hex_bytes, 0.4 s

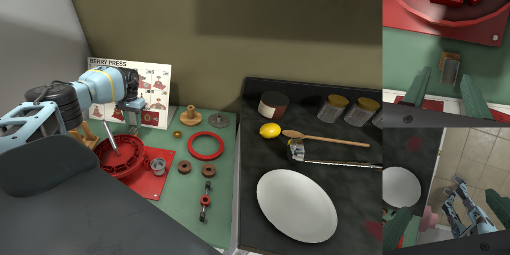R 392 154 15, 0 100 1, 29 1 -96, 110. L -257 539 601, -5 98 -17, -97 0 26, 44. Base. Head 33 43. Camera 1415, 0 68 73, 100 0 0

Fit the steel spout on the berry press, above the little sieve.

8008008008008008000007DB8348147FE80B7C098D800800800800800
